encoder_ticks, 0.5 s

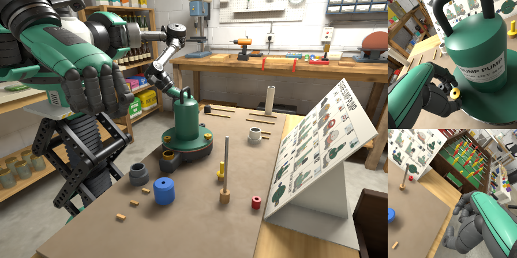R joints 86 73 -63 100 78 -75 22, 535 -359 1125, 0 1 -100, 100 7 0, 14, tips 18 26 107, 17 68 108, 7 43 74, -10 41 66, -22 39 60. L joints 95 49 -113 130 32 -79 117, 436 115 913, 13 -12 -98, -94 -33 -8, 26, tips 15 -26 125, 24 -67 126, 6 -67 125, -9 -40 64, -21 -39 57. Torso joints 290. Base. Camera 793 -582 1254, -38 82 -43, 91 41 -3
3029,2882,1337,3185,2933,1193,2295,14,18,26,107,17,68,108,7,43,74,-10,41,66,-22,39,60,3127,2602,761,3529,2407,1150,3380,26,15,-26,125,24,-67,126,6,-67,125,-9,-40,64,-21,-39,57,290,0,0,2048

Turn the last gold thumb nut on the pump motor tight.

3030,2882,1337,3188,2933,1191,2297,14,18,26,107,18,67,108,7,43,74,-10,40,66,-22,39,60,3035,2408,881,3377,2582,797,3729,17,15,-27,125,24,-57,126,6,-60,126,-10,-40,66,-21,-39,59,290,0,0,2048
